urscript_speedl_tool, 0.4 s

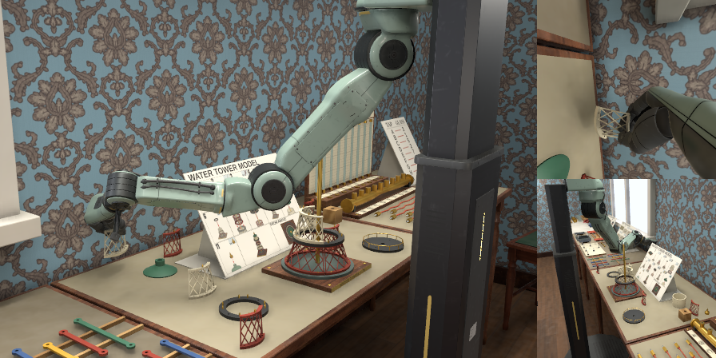R -399 471 1451, 23 65 73, -95 -2 32, 0, tips 20 47 148, 30 63 149, 8 66 149, -14 51 67. Base. Camera 1348, 0 22 98, 100 -1 0

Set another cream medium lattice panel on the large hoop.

speedl(in_tool([-0.109, 0.073, -0.089, -0.44, 0.03, -0.36]), a=5)
rq_move(255)
set_thumb([0.000, 0.000, 0.000])
set_index([0.000, 0.000, 0.000])
set_middle([0.000, 0.000, 0.000])
set_ring([0.000, 0.000, 0.000])
set_base([0.000, 0.000, 0.000])
